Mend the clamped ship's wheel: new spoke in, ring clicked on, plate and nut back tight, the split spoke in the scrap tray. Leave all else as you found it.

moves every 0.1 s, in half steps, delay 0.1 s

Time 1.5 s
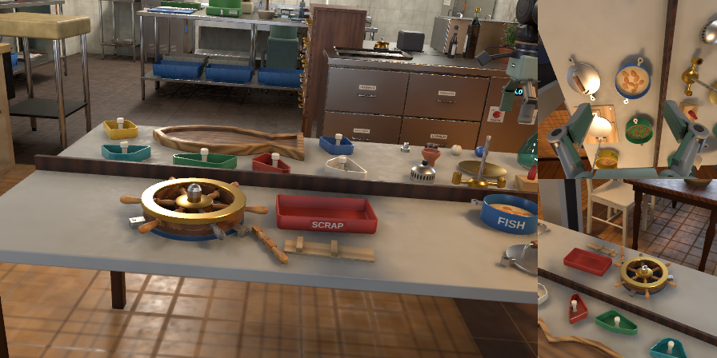C521 R638558525500600500506500600096e639503500

hold
B503500500
B512500500
B524501499
B536501499
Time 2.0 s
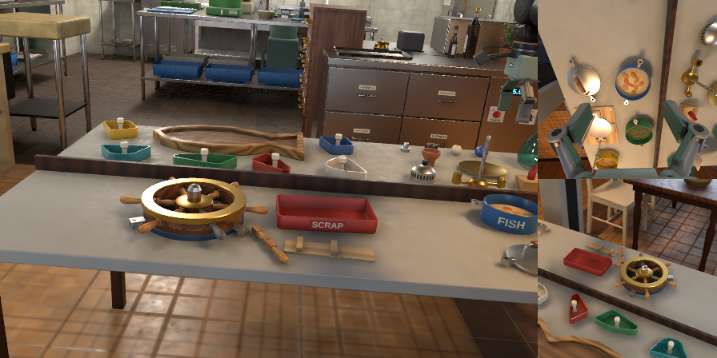C521 R636558525500600500506500600096e637503500

B547501499
B556501499
B563501499
B567502499
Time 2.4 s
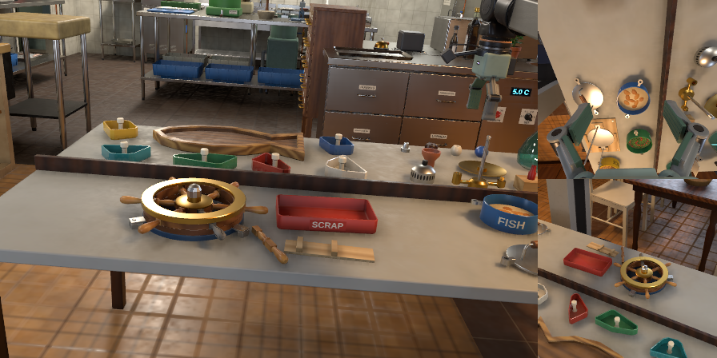C521 R616558526500600500507500600096e620503501

B569502499
B569502498
B568502498
B564502499
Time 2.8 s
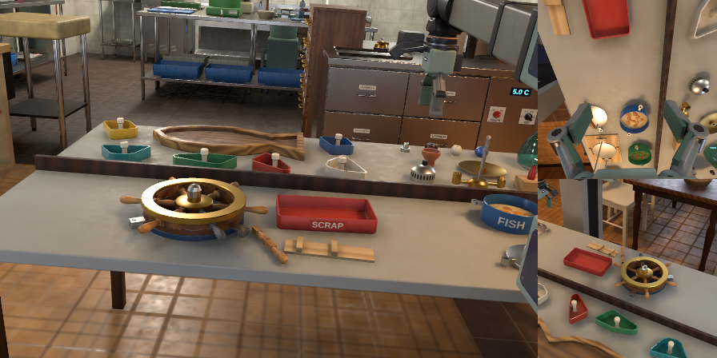C521 R588558527500600500507500600096e593503502

B557501499
B548501499
B538502499
B526501500
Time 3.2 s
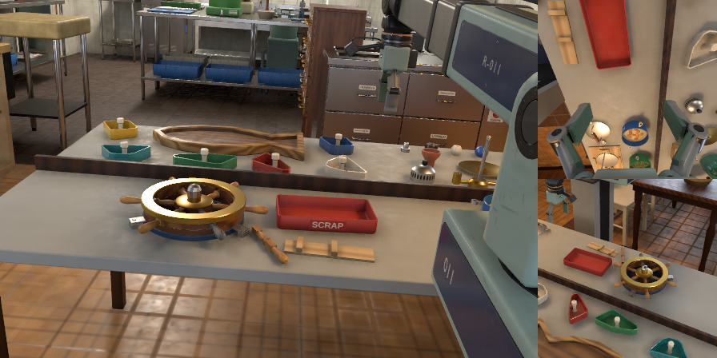C521 R566558528500600500507500600096e569503503

B514500500
hold
hold
hold
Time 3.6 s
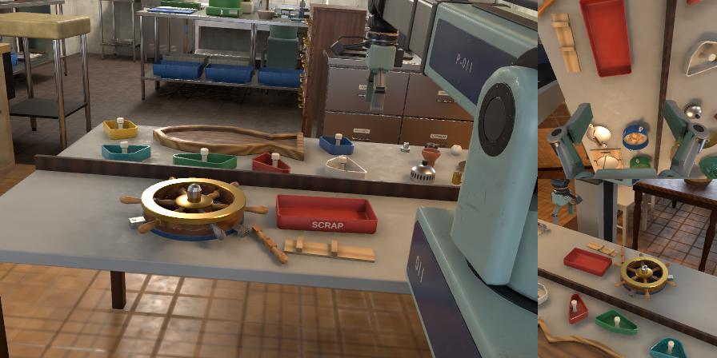C521 R561558528500600500507500600096e562503504

hold
hold
R476504495500524500500
R448512492500552500491
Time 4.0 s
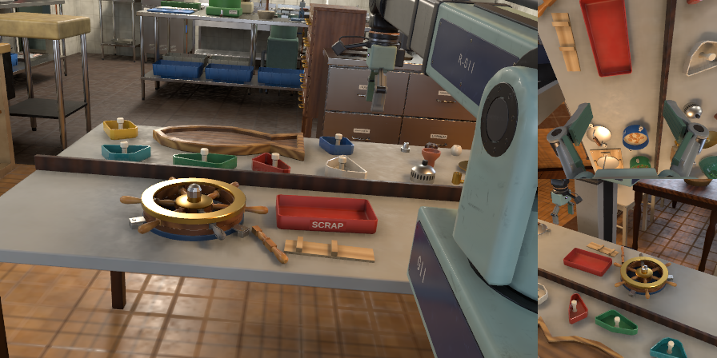C521 R561558528500600500507500600096e562503504

R412518484500588500500
R386524479500614500486
R368528475500632500500
R358530473500642500489
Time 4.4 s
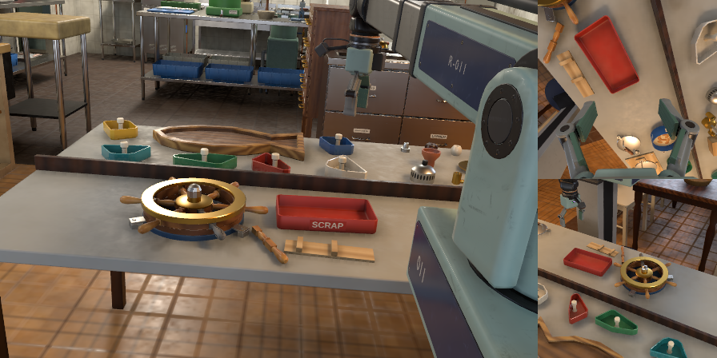C521 R549560526500600500549500587082e553505502

R355530472500646500500
R355530472500646500495
R357530474500648500500
R357532474500648500495
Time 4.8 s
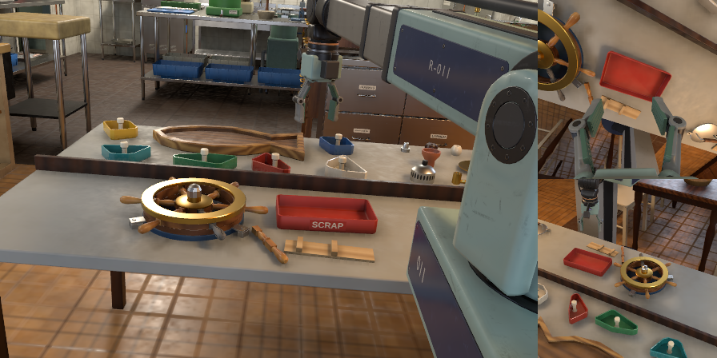C521 R527565522501600500595499531070e534509498

R355532472501648502500
R355530472501648502495
R355530472501648502500
R357530474501648502494
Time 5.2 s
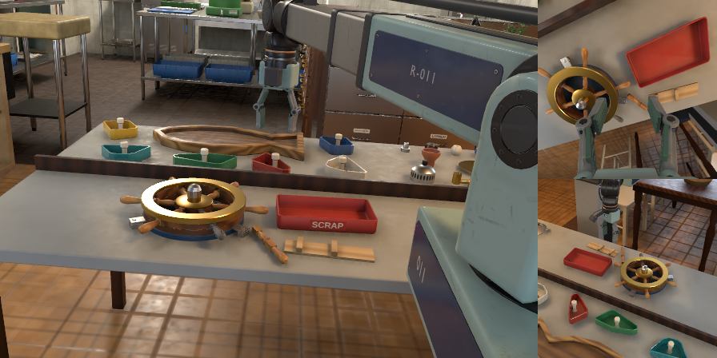C521 R505570518501600500590499456059e516513495

R355532475500648500500
R357530474500646500500
R359530474500642500500
R369526474501634502493
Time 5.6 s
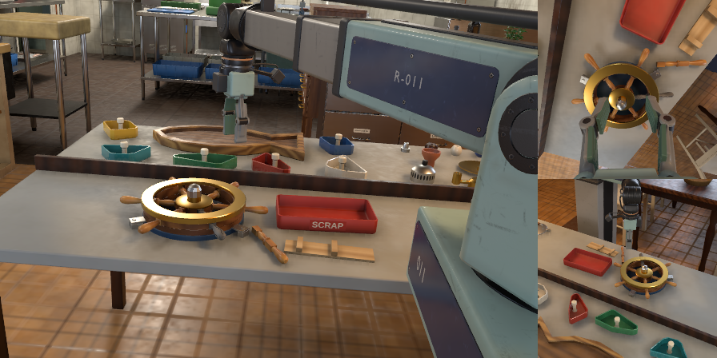C521 R483574514501600500535500406053e496517492

R390522478501612502500
R417518483501586502500
R448512492500554503500
R474506495
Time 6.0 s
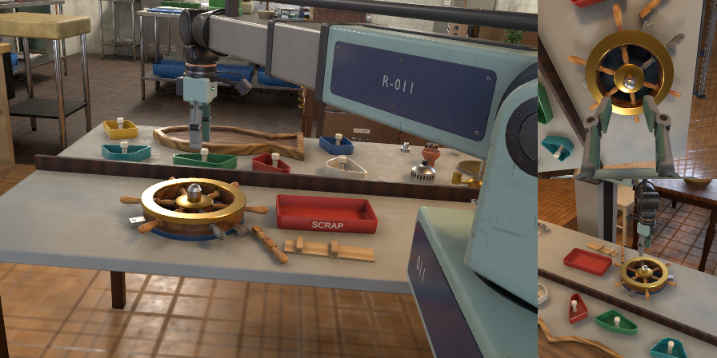C521 R467578511501600500478500402046e480520490

hold
R496500498500504500500
hold
R500500500
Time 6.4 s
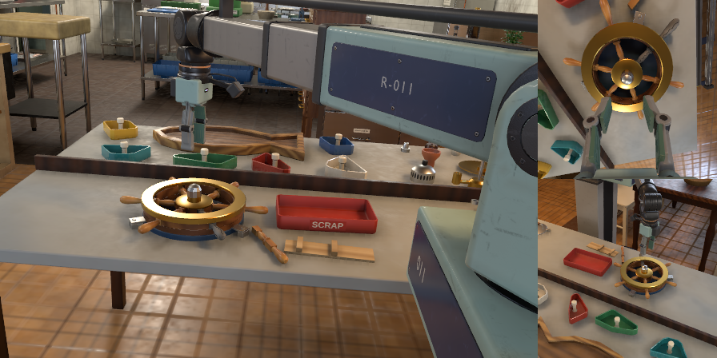C521 R465578511500600500470500405046e478521490

R500504500
R503526500
R503554500
R506586501
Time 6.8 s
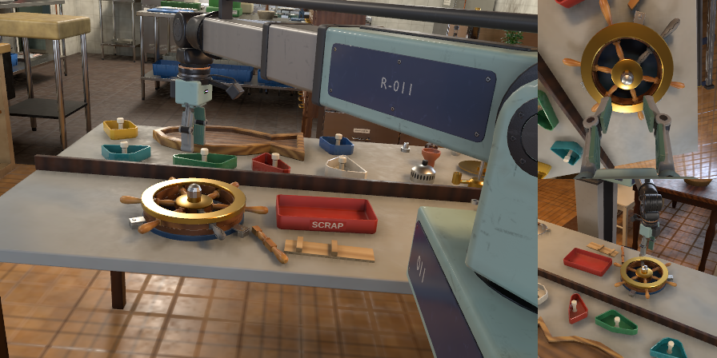C521 R465580511500600500470500405046e478521490

R506606501
R504612499
R503604500
R502586499
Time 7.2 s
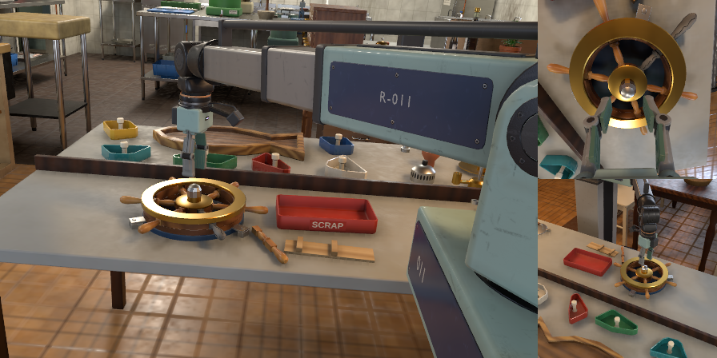C521 R466595511500600500470500405046e478534490

R502564499
R500540500
hold
hold
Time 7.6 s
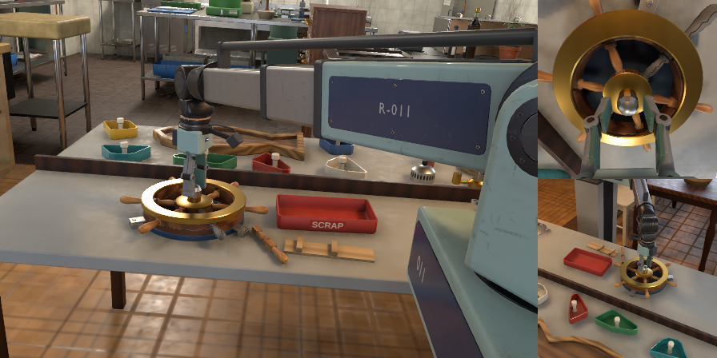C521 R466605511500600500470500405046e478544490

R500502500
hold
hold
R500500500500498500469
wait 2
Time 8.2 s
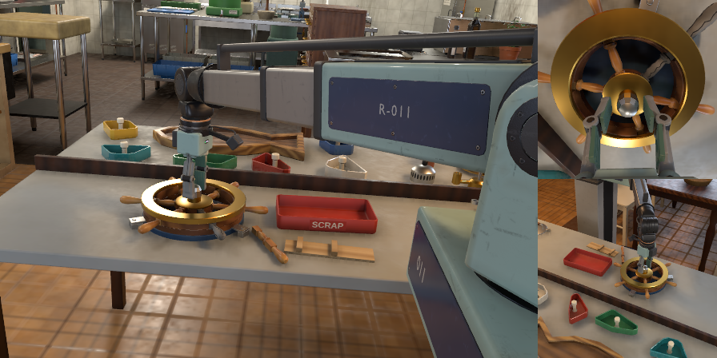C521 R466605511500600500470500405045e478545490

R500500500500500500500
hold
hold
R501500502500476500500
R501500502500434500500
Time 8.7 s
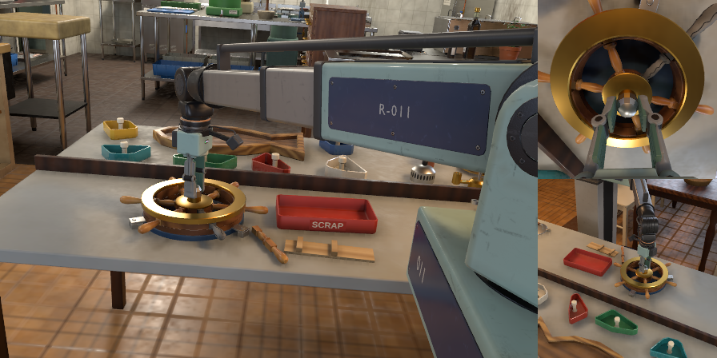C521 R466605511500600500471500404030e478545490

R501500502500392500500
R500500500500364500500
R500500500500352500500
R500500500500348500500
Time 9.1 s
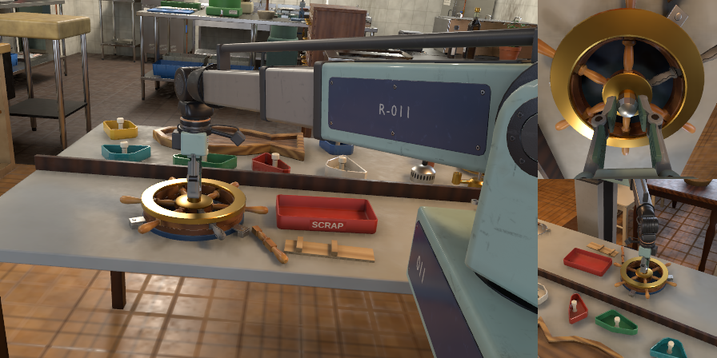C521 R466605511500600500512500401030e478545490

R500500500500346500500
R500500500500346500500
R500500500500346500500
R500500500498346501500
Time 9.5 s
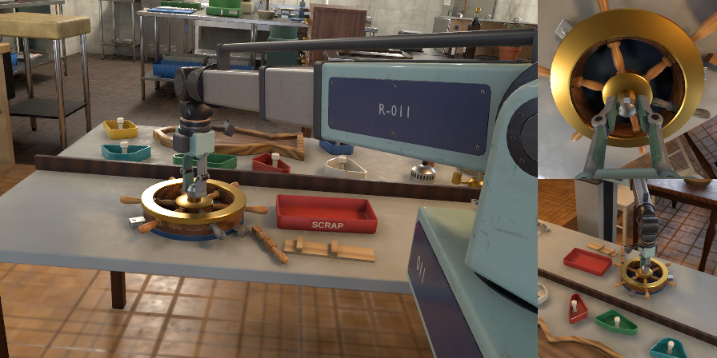C521 R466605511500600500579500439030e478544490

R500500500498346501500
R500500500498344501500
R500500500498344501500
R500500500500344500500
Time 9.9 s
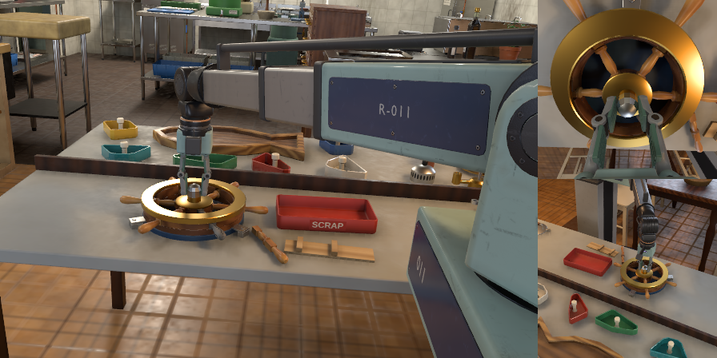C521 R466605511500600500599500515030e478544490

R500500500498346501500
R501500502498346501500
R501500502498346501500
R501500502498346501500
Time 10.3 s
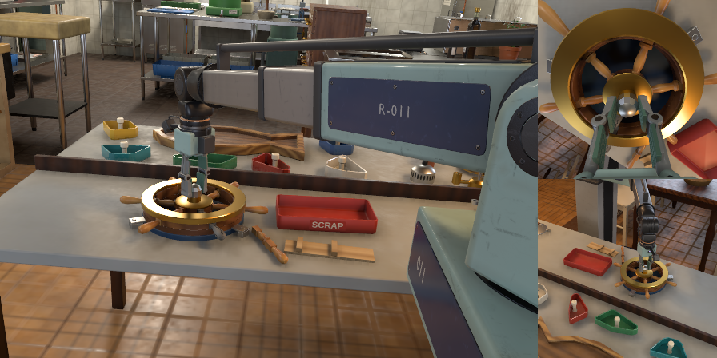C521 R466605511500600500558500581030e478544490

R501500502498346501500
R501500502498346501500
R501500502498344501500
R501500502500344500500
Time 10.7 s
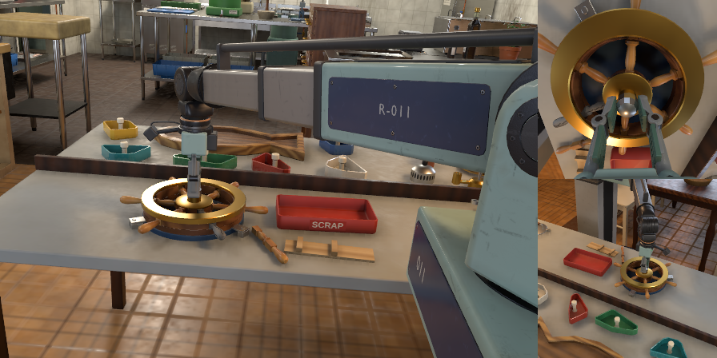C521 R466605511500600500482500598030e478544490

R501500502500344500500
R501500502500346500500
R501500502500346500500
R501500502500346500500
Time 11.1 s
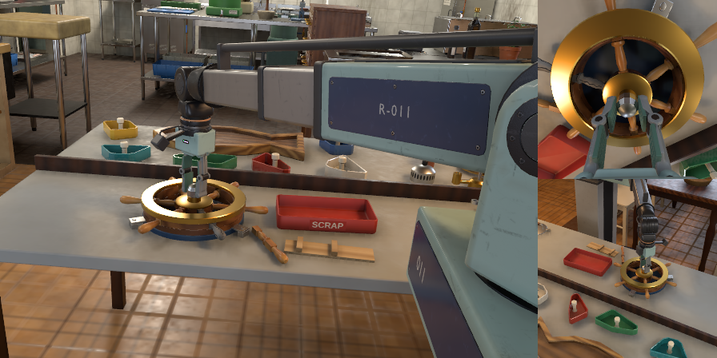C521 R466605511500600500417500555030e478544490

R501500502500370500500
R501500502500412500500
hold
hold
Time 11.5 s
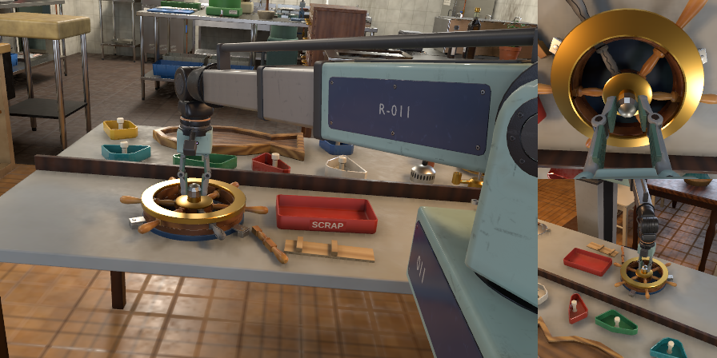C521 R466605511500600500401500488030e478544490

hold
R501500502500498500500
hold
hold
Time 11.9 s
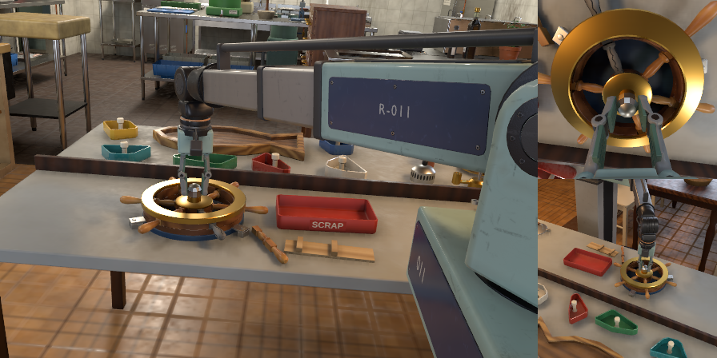C521 R466605511500600500402500480030e478544490

R501500502500500500511
hold
hold
hold
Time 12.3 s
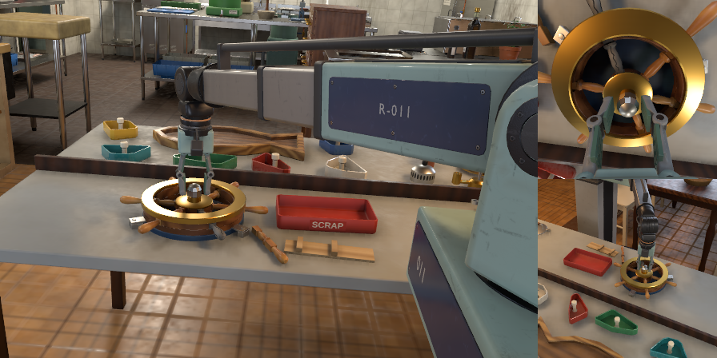C521 R466605511500600500402500479042e478544490

R500500500500524500500
R500500500500566500500
R500500500500608500500
R500500500500634500500
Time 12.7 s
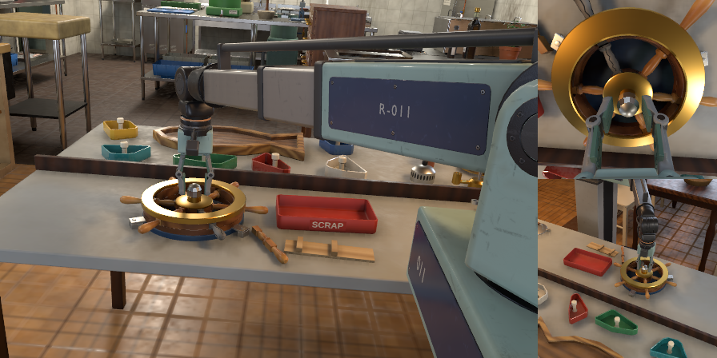C521 R466605511500600500400500496041e479544490

R500500500500646500500
R500500500500648500500
R500500500500650500500
R500500500500652500500
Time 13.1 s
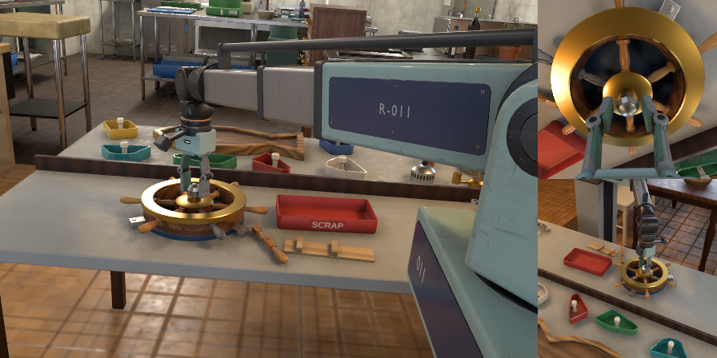C521 R466605511500600500423500564041e479544490

R500500500500652500500
R500500500500652500500
R500500500500652500500
R500500500500652500500
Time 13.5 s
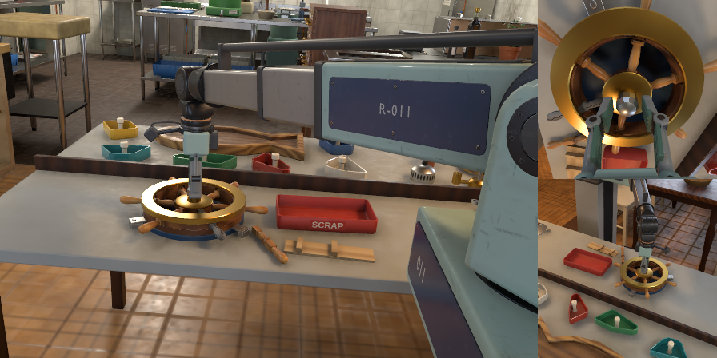C521 R466605511500600500492500600041e479544490

R500500500499652498500
R500500500500652500500
R500500500500650500500
R500500500500650500500
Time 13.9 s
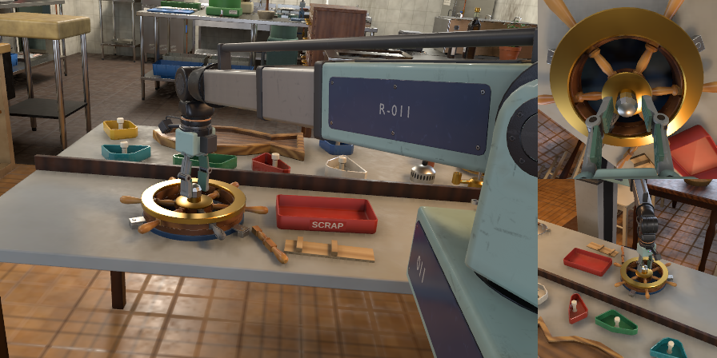C521 R466605511500600500565500576041e479544490

R500500500500650500500
R500500500500652500500
R500500500500652500500
R500500500500652500500
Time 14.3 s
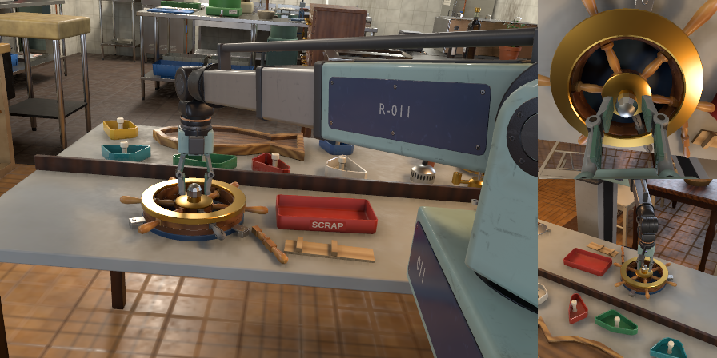C521 R466605511500600500600500508041e479544490

R500500500500652500500
R500500500500652500500
R500500500500652500500
R500500500500652500500
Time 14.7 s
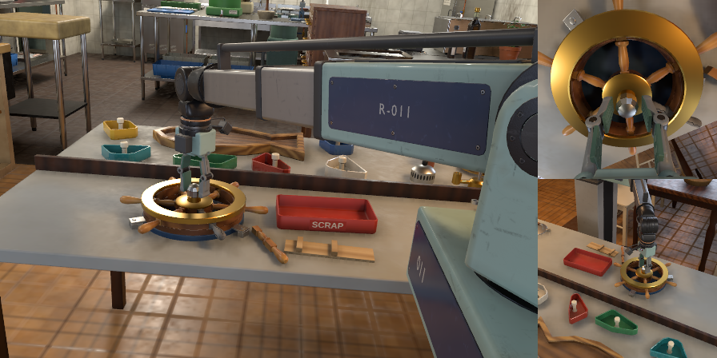C521 R466605511500600500576500435041e479544490

R500500500500652500500
R500500500500652500500
R500500500500634500500
R500500500500606500500
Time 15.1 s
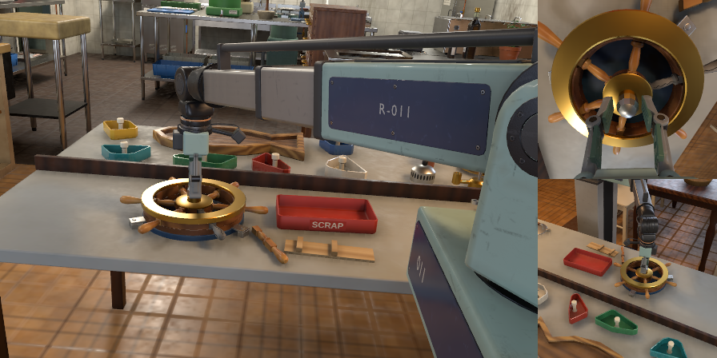C521 R466605511500600500508500400041e479544490

R500500500500570500500
hold
hold
R500500500500506500500
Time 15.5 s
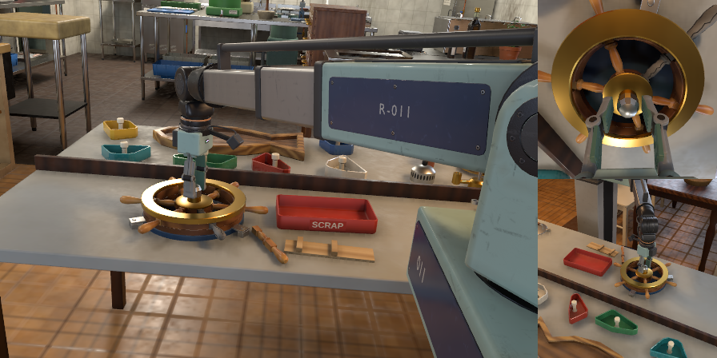C521 R466605511500600500470500405041e479544490

R500500500500502500474
hold
hold
hold
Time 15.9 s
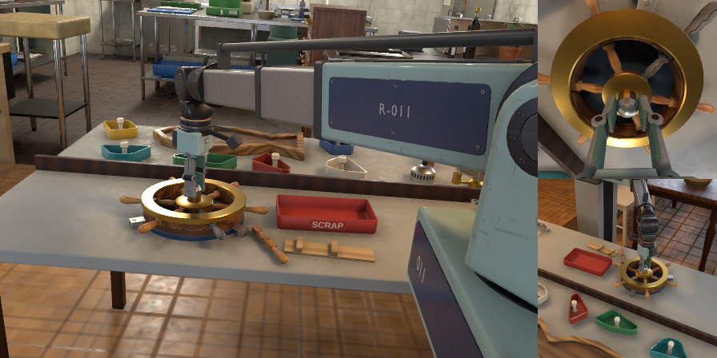C521 R466605511500600500468500405030e478544490

hold
hold
R498500501500476500500
R498500501500434500500
R498500501500390500500
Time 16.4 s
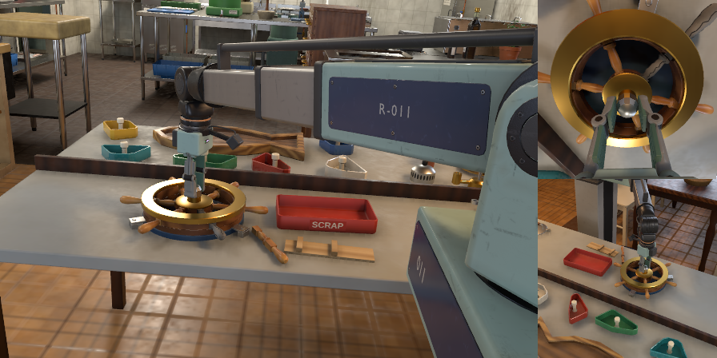C521 R466605511500600500473500404030e479544490

R498500501500362500500
R500500500501350502500
R500500500501348502500
R500500500501346502500
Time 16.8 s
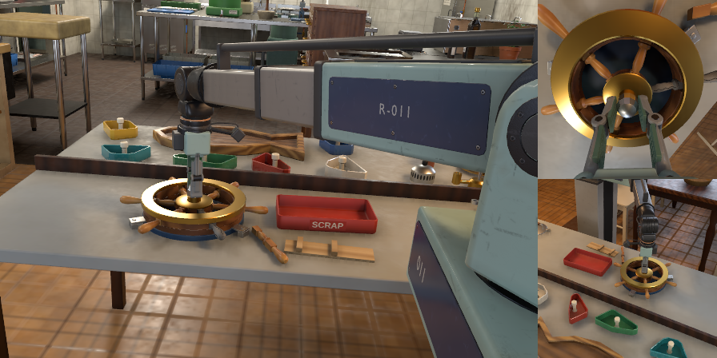C521 R466605511500600500539500408030e478544490

R500500500500346500500
R500500500500344500500
R500500500500344500500
R500500500498344501500
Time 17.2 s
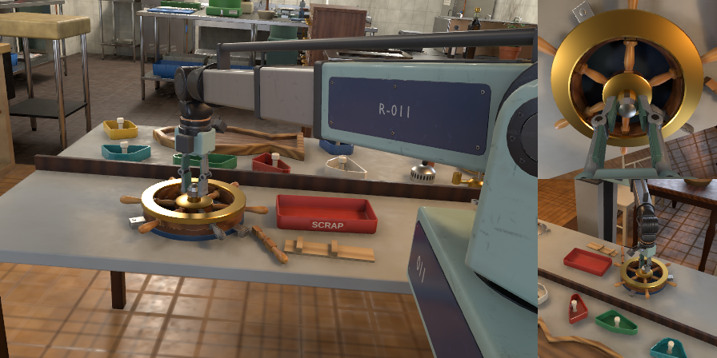C521 R466605511500600500593500464030e478544490

R500500500498344501500
R502500499498344501500
R502500499498346501500
R502500499498346501500
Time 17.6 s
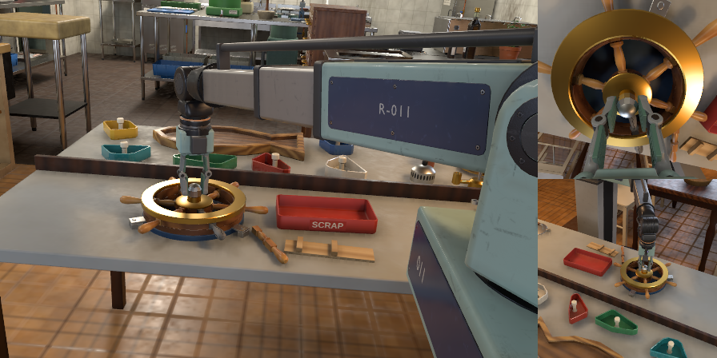C521 R466605511500600500590500543030e478544490

R502500499498346501500
R502500499498344501500
R503500500498344501500
R503500500498344501500
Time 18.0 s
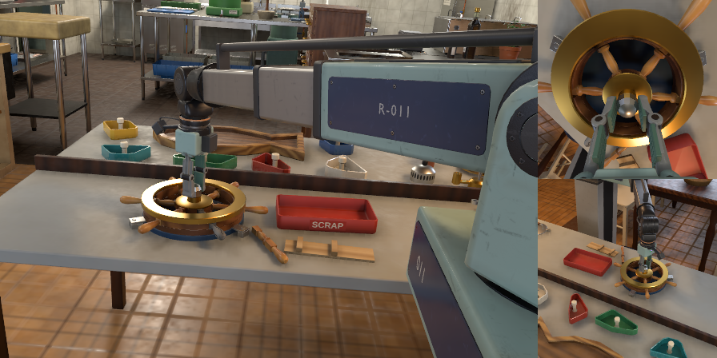C521 R465605511500600500532500595030e478544490

R503500500498344501500
R503500500498344501500
R503500500500344500500
R503500500500346500500
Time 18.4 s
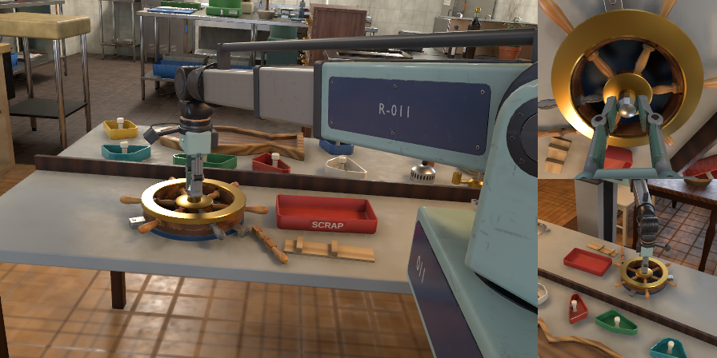C521 R465605511500600500454500589030e479544490

R501500502500346500500
R501500502500346500500
R501500502500344500500
R501500502500368500500
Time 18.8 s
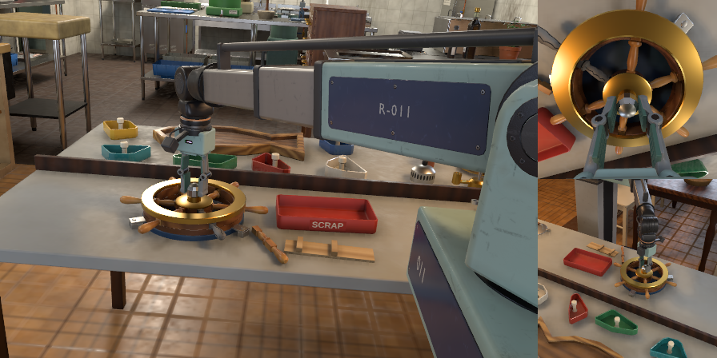C521 R466605511500600500404500529030e478544490

R501500502500412500500
R501500502500454500500
hold
hold
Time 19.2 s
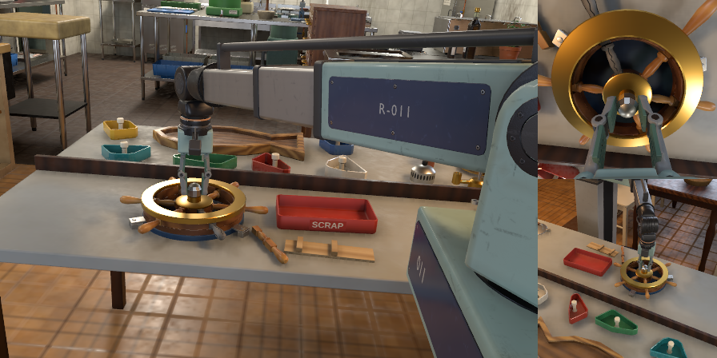C521 R466605511500600500402500482030e478544490

hold
hold
R501500502500500500511
hold
hold
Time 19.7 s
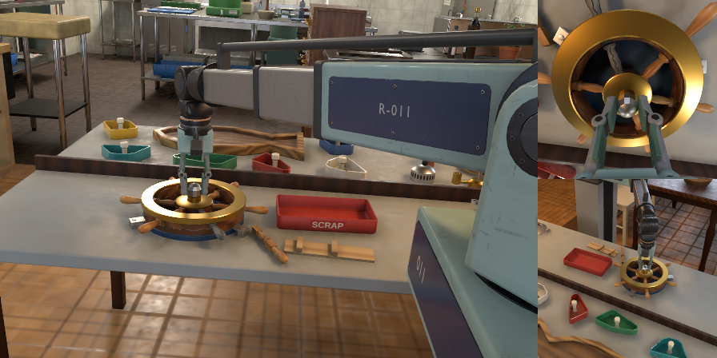C521 R466605511500600500402500480030e478544490

hold
hold
hold
R500500500500524500500
R500500500500566500500
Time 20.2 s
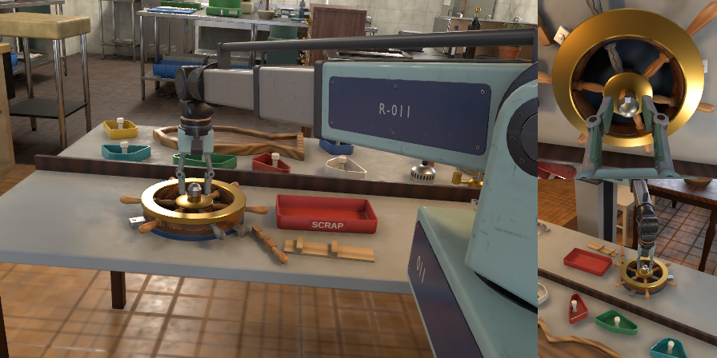C521 R466605511500600500402500480041e479544490

R500500500500606500500
R500500500500634500500
R500500500500644500500
R500500500500650500500
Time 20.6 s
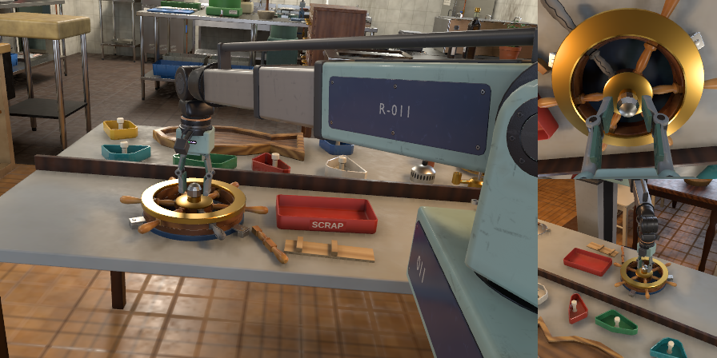C521 R466605511500600500402500521041e479544490

R500500500500650500500
R500500500500652500500
R500500500499652498500
R500500500499652498500
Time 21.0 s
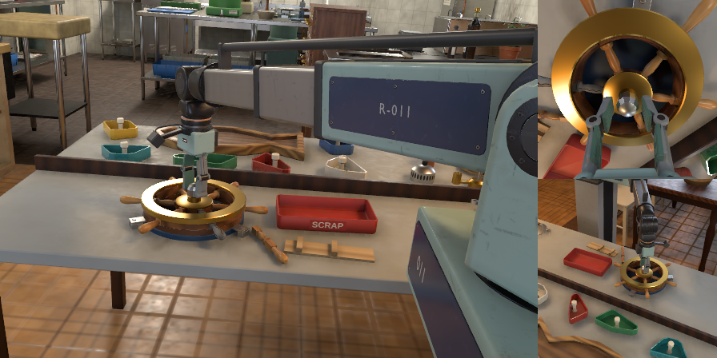C521 R466605511499600500445500584041e479544490

R500500500499652498500
R500500500500652500500
R500500500500652500500
R500500500500652500500
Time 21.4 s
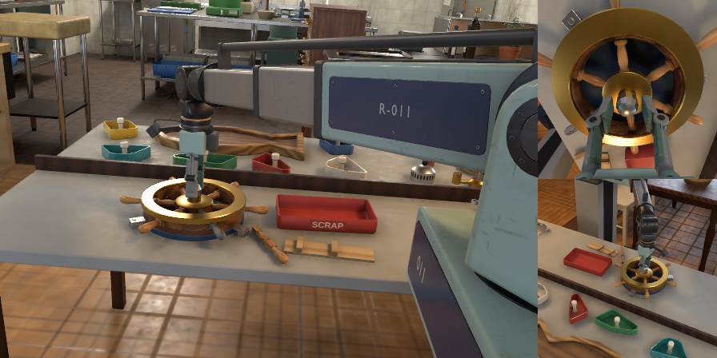C521 R466605511500600500521500598041e479544490

R500500500500650500500
R498500501500650500500
R500500500500650500500
R500500500500652500500
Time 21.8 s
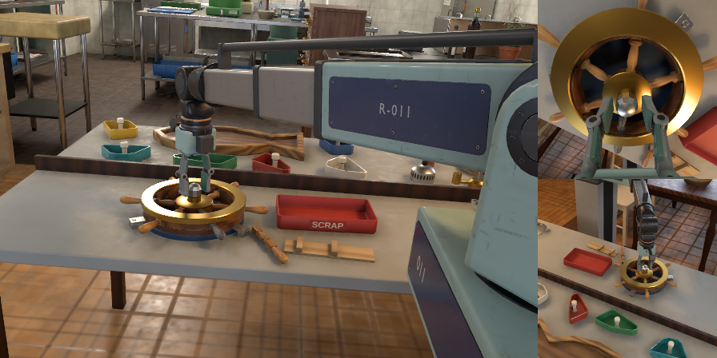C521 R466605511500600500584500554041e479544490

R500500500500652500500
R500500500500652500500
R500500500500652500500
R500500500500652500500
